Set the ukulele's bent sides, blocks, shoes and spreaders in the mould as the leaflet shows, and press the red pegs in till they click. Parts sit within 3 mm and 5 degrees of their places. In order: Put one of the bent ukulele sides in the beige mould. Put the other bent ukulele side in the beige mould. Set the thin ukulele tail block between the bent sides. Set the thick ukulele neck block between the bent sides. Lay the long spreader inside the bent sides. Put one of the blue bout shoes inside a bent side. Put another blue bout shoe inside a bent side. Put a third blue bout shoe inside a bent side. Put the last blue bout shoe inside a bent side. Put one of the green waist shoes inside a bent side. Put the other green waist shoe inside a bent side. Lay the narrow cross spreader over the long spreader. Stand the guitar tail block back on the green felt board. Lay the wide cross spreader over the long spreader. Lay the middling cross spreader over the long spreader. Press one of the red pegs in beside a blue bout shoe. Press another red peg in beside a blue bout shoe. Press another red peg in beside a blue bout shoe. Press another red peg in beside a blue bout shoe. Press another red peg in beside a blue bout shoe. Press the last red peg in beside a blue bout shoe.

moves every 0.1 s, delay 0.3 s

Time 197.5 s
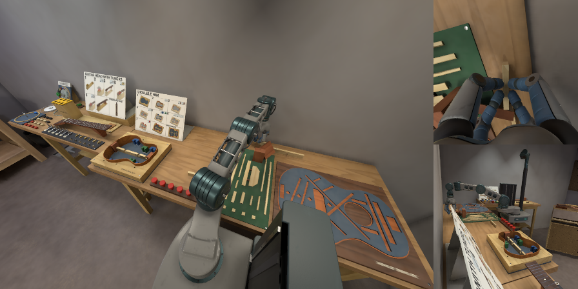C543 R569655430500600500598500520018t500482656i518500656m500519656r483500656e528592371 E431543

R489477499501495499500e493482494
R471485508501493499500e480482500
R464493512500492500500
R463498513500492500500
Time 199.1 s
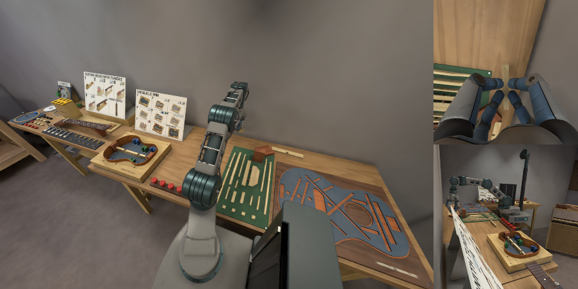C543 R529641442501600507581495558018t500482656i518500656m500519656r483500656e505577370 E431543

R461499506502490500500
R460500504502489500500
R460500503502488500500
R460500500502489500500
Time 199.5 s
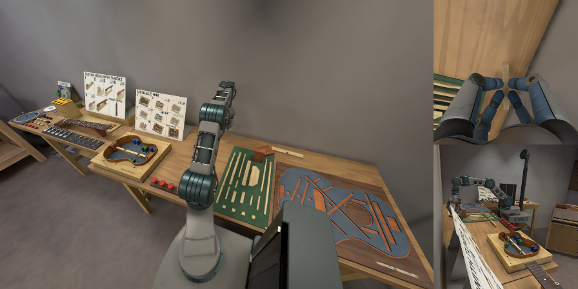C543 R512641447500600510571493570018t500482656i518500656m500519656r483500656e497575370 E431543

R460500498502489501500
R459499495502488501500
R459499493502488501500
R458499491502488500500
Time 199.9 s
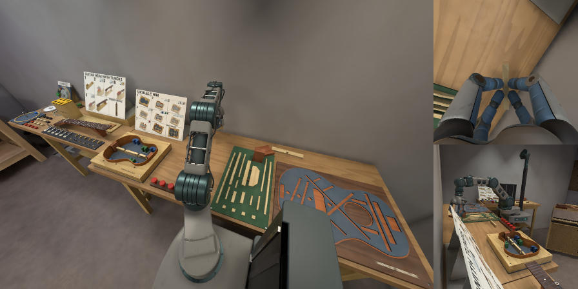C543 R495641447498599512558491581018t500482656i518500656m500519656r483500656e488572368 E431543

R458500489502488500500
R458500487502487501500
R458500485501487501500
R457499483501487501500
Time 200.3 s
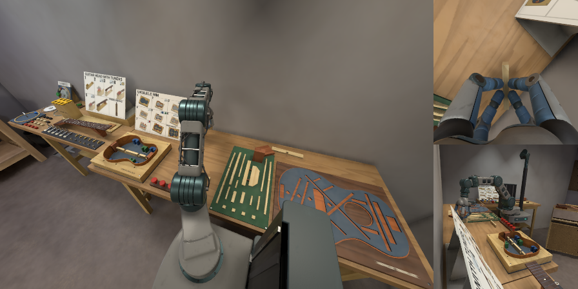C543 R478641445495599515543489589018t500482656i518500656m500519656r483500656e479568364 E431543

R456500481502487501500
R456500480502487502500
R457500480502487502500
R456499480501487502500
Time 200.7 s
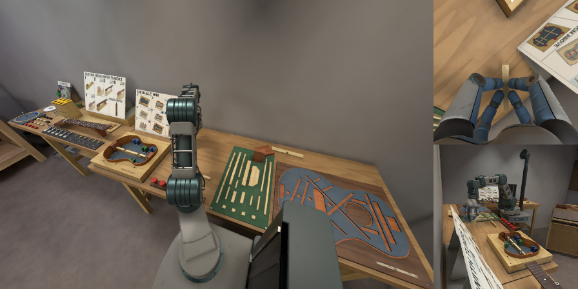C543 R460641438491598516526487596018t500482656i518500656m500519656r483500656e471564358 E431543

R455500480501487501500
R455500480501487501500
R456500480501487502500
R456499480501488502500
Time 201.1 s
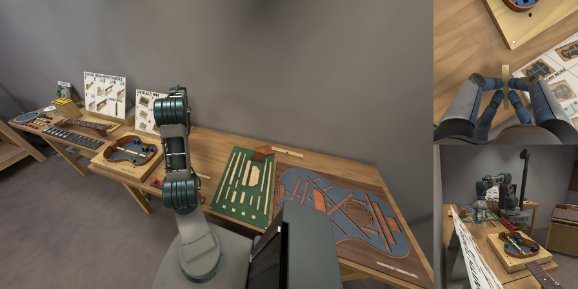C543 R441641430486598516508485599018t500482656i518500656m500519656r483500656e464560351 E431543

R455500479501488502500t500506498i488499494m500487494r512499494
R455500480501488502500
R454500480501489502500
R454500480501489502500
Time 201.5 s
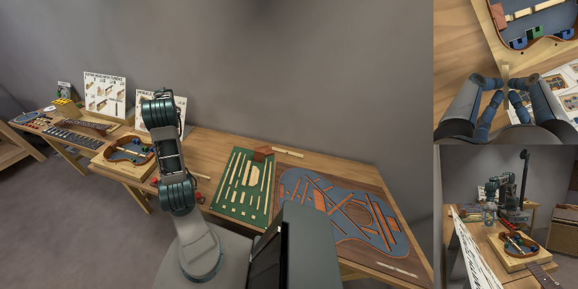C543 R422641422481597515490483598018t500482656i518500656m500519656r483500656e458558347 E431543

R454500479501490501500t500504498i490499495m500489495r510499495
R454501479501490501500i491499495m500491495r509499495
R455503480500491502500i492499496m500491496r508499496
R459510482500492502500t500503499i492499496r508499496
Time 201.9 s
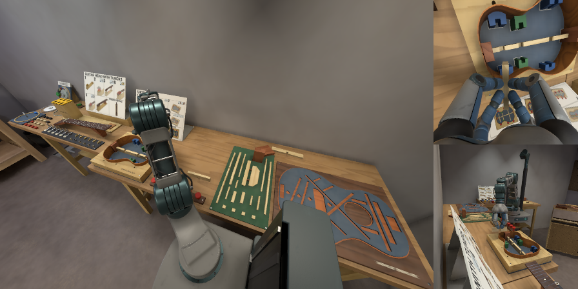C543 R403641413476596513474481595018t500482656i518500656m500519656r482500656e451558343 E431543

R465517485501493502500t500504498i491499495m500490495r510499495
R478522490501495501500t500505498i490499495r510499495
R493521497i490499495r510499495
R501513501i490499496m500489495r511499495
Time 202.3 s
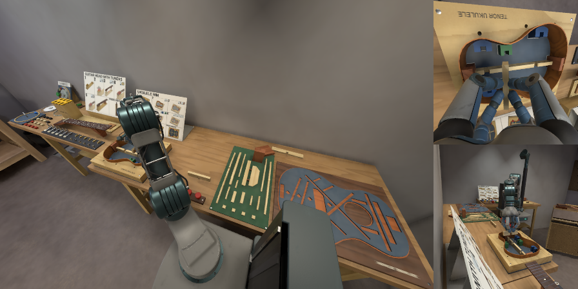C543 R384644405473596511463480591019t500481656i518500656m500519656r482500656e442560342 E431543

Ri490499496r511499495
Ri490499495r511499495
R500500499
Ri491499495m500490495r510499495
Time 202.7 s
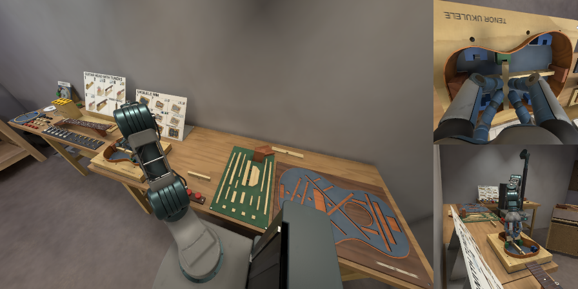C543 R381651404472596510461479589019t500481656i518500656m500519656r482500656e438562343 E431543

Rt500504498i491499495r509499495
R499501500501501499500i492499496r509499495
R498503501502502499500i491499496r509499495
R498505501503503499500t500506498i489499495m500488494r511499495
R499505500503502499500t500506497i488499494r512499494
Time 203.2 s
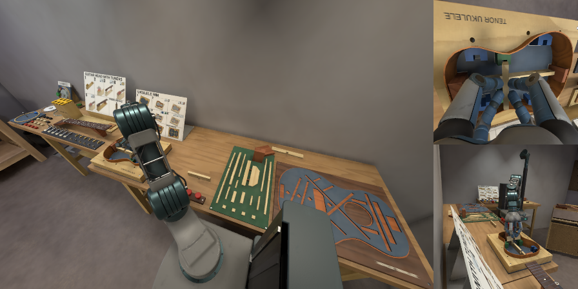C543 R381651404472596511461479590019t500481656i518500656m500519656r482500656e439562343 E431543

R500505500i488499494m500487493r513499494
R499503498i489499494m500488494r512499494
R499502496i489499495r512499495
R499501497498500501500t500507497i488499493m500487493r513499493
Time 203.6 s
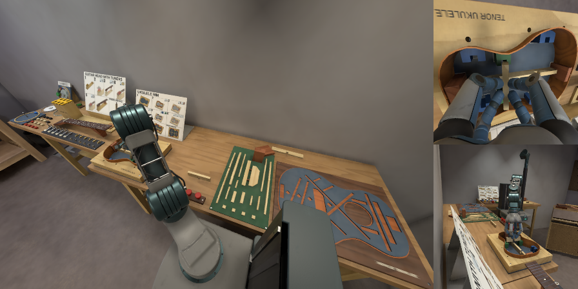C543 R380653404474595515463476590018t500482656i518500656m500519656r482500656e437562342 E431543

R501501500495500502500i487499494m500486493r514499493
R503502502495500501500i487499494r514499493
R503501501497500498500i487499494r513499493
R500500501497500493500i487499493r513499493
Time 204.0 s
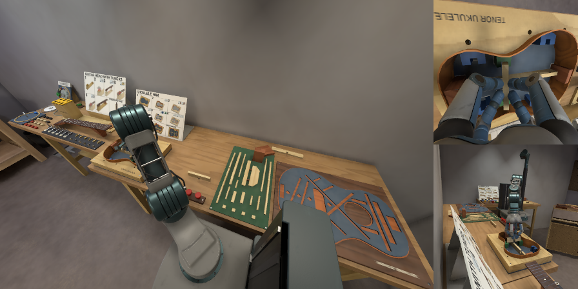C543 R380654403474596513463477590018t500482656i518500656m500519656r482500656e437562342 E431543

R496500502496500488500i488499493r513499493
R494501503495500485500i488498494m499487494r513498494
R493502503494500483500t500506497i488498494r513498493
R494502502495500486500i488498494m499487493r513498493
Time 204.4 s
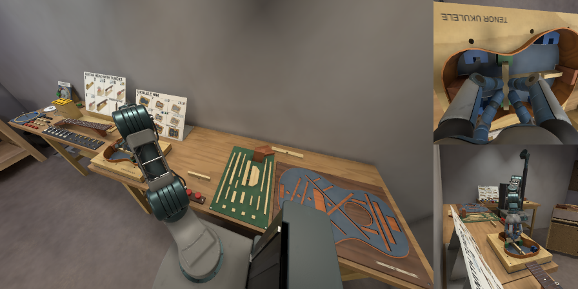C543 R381654404479598508462485591018t500482656i518500656m500519656r482500656e436564345 E431543

R495504500i488498494m499487493r513498493
R499504500500499498500i488498494m499486493r513498493
R501504500t500507497i487498494m499486493r514498493
R501505500i487498493m499485492r514498492
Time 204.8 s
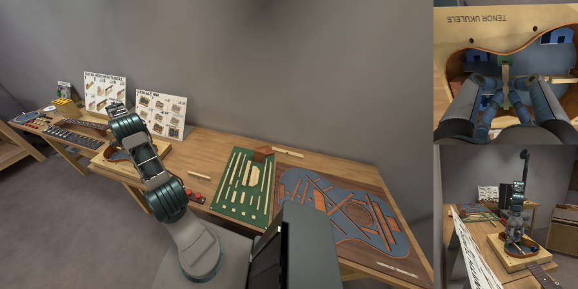C543 R379655404499600500460500592018t500482656i518500656m500519656r482500656e426575349 E431543

R500505500i487498493m499485492r514498492
R500504500i487498493r514498492
R500504500i487498494m499486493r514498493
R501504500i487498493m499485492r514498493
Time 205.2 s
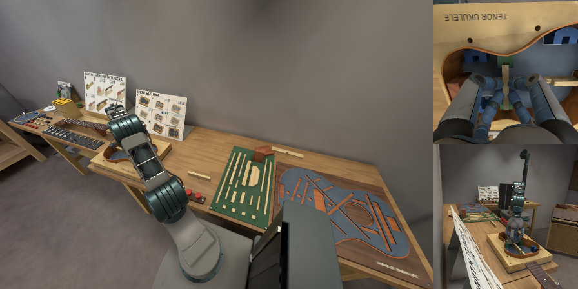C543 R379657404500600500460500591018t500482656i518500656m500519656r483500656e424576350 E431543

R500504500i486498493m499485492r514498493
R500504500i486498493m499485492r514498493
Ri487498493m499485492r514498492
Ri487498494r514498493
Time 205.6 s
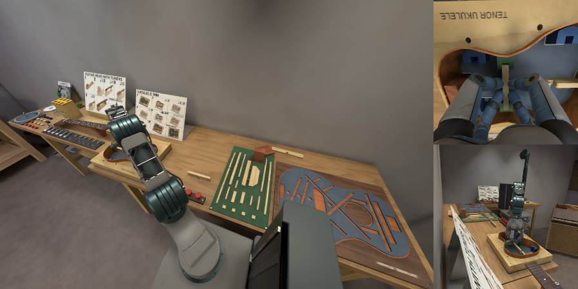C543 R379659404500600500460500591018t500482656i518500656m500518656r483500656e424576350 E431543

Ri487498494m499485493r514498493
Ri487498493m499485492r514498493
Rt500505498i490498495m499489495r511498495
Rt500502499i497499498m500496498r504499498
Rt500499500i501500500m500501500r499500500
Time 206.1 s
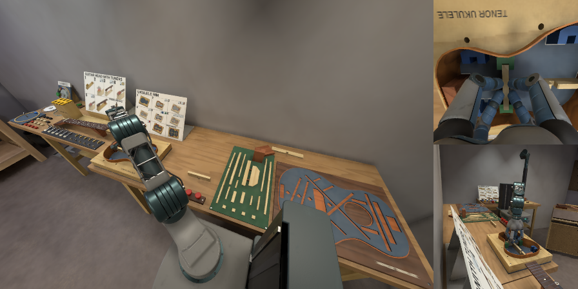C543 R379660404500600500460500592018t500482656i518500656m500519656r483500656e424576350 E431543

Rt500497500i503500500m500503500r497500500
Rt500495500i505500500m500505500r495500500
Rt500491500i509500500m500508500r491500500
Rt500492501i508500501m500508501r491500501
Rt500495501m500505501r494500501
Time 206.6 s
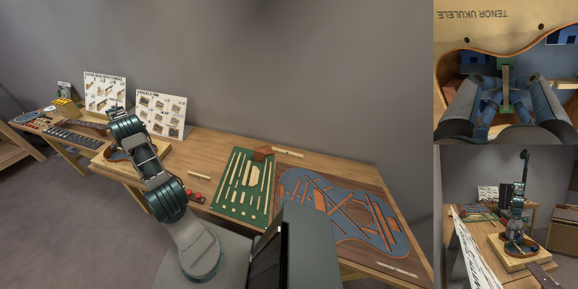C543 R379660404500600500460500592023t500479656i521500656m500521656r480500656e424576350 E431543

Ri502500501
hold
hold
hold
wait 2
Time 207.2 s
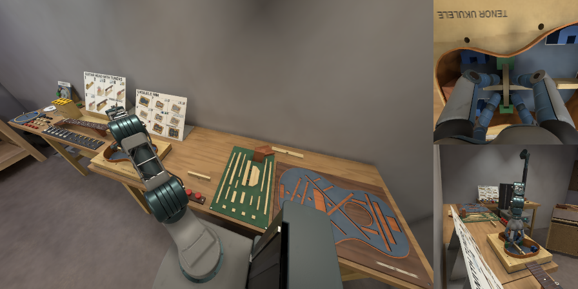C543 R379660404500600500460500592040t500470657i529500657m500529657r471500657e424576350 E431543

hold
R500495500
R500490500
R500485500
R500483500
R500480500
R501478500
R510477500
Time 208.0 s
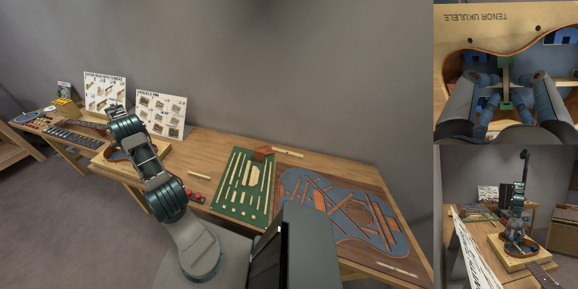C543 R379656404500600500460500592040t500470657i529500657m500529657r471500657e424576350 E431543

R521478501
R535484501499501500500
R544490501
R550494501499501499500
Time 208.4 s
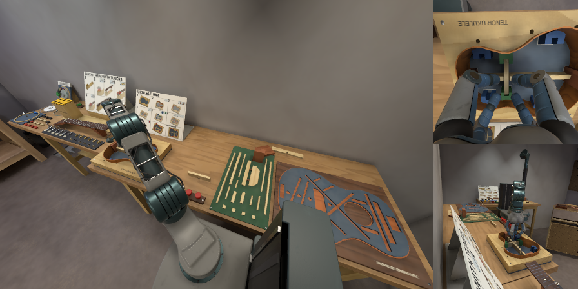C543 R380647404500600501460499591040t500470657i529500657m500529657r471500657e426573348 E431543

R553495500499501499500
R553496500
R555496500499501499500
R556496501499502499500
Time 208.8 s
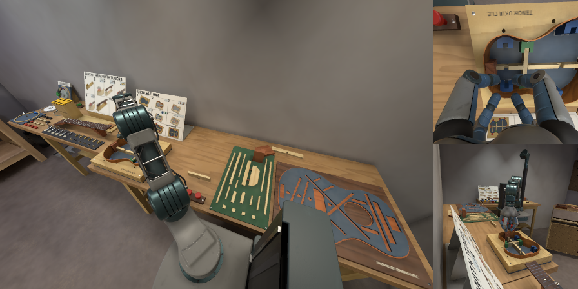C543 R397642405500600500461500592040t500470657i529500657m500529657r471500657e437564345 E431543

R556496501
R557496501499502499500
R557496500
R558495500499502499500e530493495
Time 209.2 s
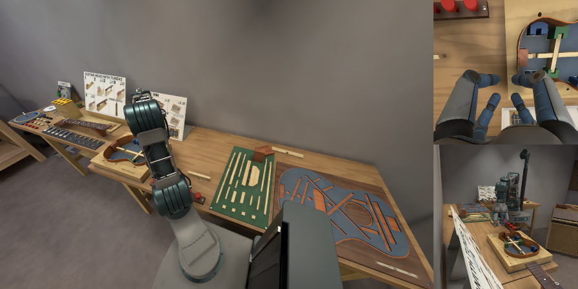C543 R420641405500600499462501593040t500470657i529500657m500529657r471500657e449558341 E431543

R559495501499502499500
R561496501499502500500
R561496500499502500500
R561495500499502499500
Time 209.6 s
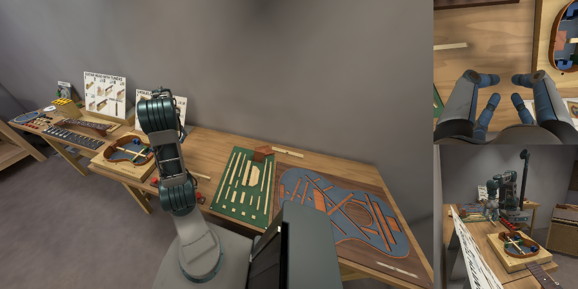C543 R444639405501600499464501593040t500470657i529500657m500529657r471500657e462554338 E431543

R561495501499502499500
R561496501499502499500
R562496501
R562496501499502499500
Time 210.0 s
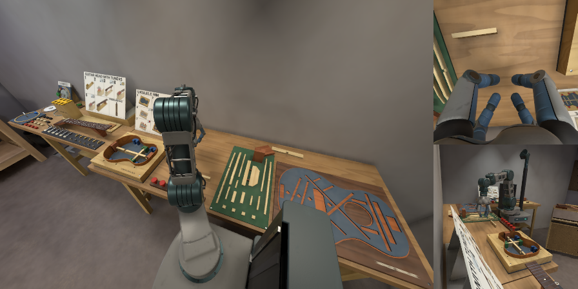C543 R470637405501600498467502594040t500470657i529500657m500529657r471500657e473552337 E431543

R561496501
R561496501
R561495501500501499500
R559495501499502499500
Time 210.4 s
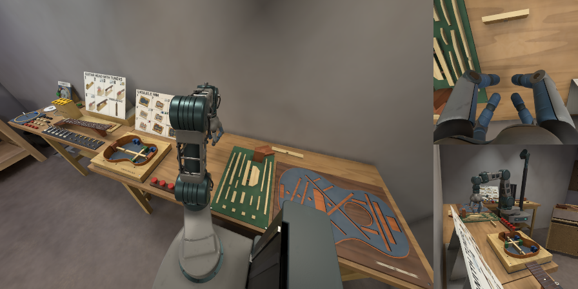C543 R496635405501600496469504595040t500470657i529500657m500529657r471500657e483553338 E431543

R554496501
R544497500
R532498500
R516499500
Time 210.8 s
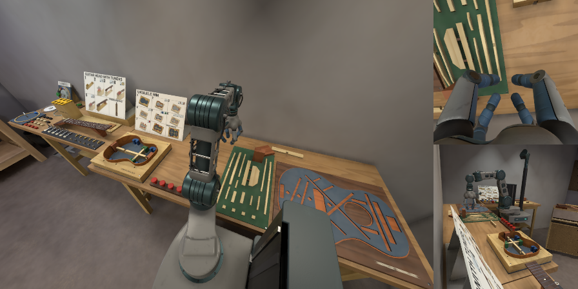C543 R521633405501600496471505596040t500470657i529500657m500529657r471500657e495554342 E431543

hold
hold
R499500500500501500500
R500500500
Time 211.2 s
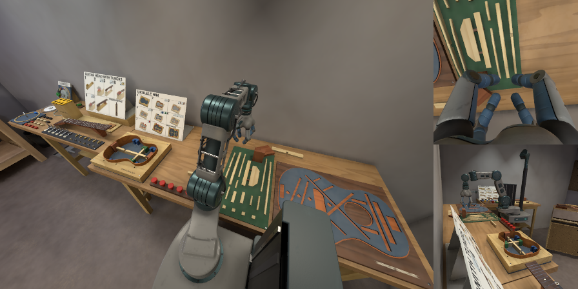C543 R536632405501600495471505596040t500470657i529500657m500529657r471500657e502556345 E431543

hold
hold
Rt500503501i500500501m500500501r500500501
Rt500517501i497500503m500497503r503500503
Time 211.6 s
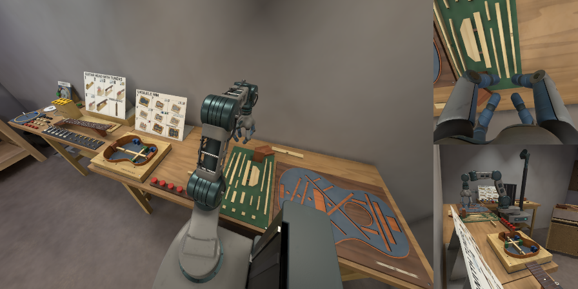C543 R536632405501600495472505596040t500470657i529500657m500529657r471500657e502556345 E431543

Rt500538496i500500509m500500509r500500509
Rt500551485i502500510m500502510r498500510
Rt500541483i497500506m500497506r503500506
Rt500522488i495500501
Ri495500500m500497500r505500500
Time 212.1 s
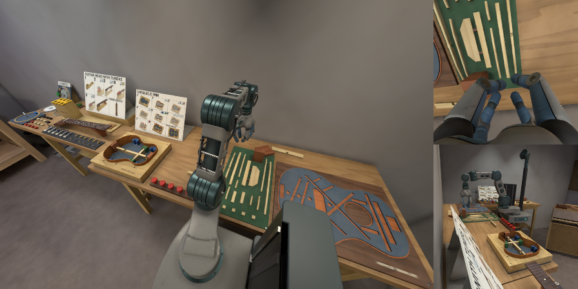C543 R536632405501600495472505596013t500498657i529500664m500529664r471500664e502556345 E431543

Rt500505496i496500499m500494499r504500499
Rt500498501i488500492m500490492r505500493
Rt500487507i493500480m500486478r508500480
Rt500482508i498500464m500489462r504500464
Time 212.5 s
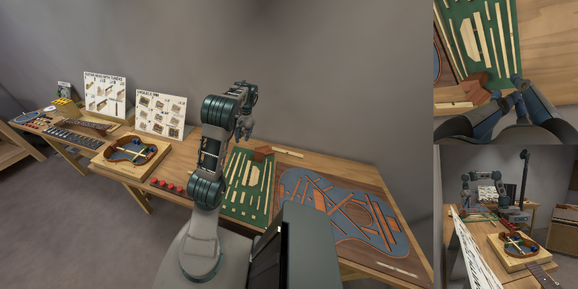C543 R536632405501600495472505596000t500522647i526500668m500534669r474500668e502556345 E431543

Rt500483508i504500468m500493464r499500464
Rt500490504m500493474r496500479
Ri503500491m500500487r497500492
Rt500495502i503500497m500500494r498500496
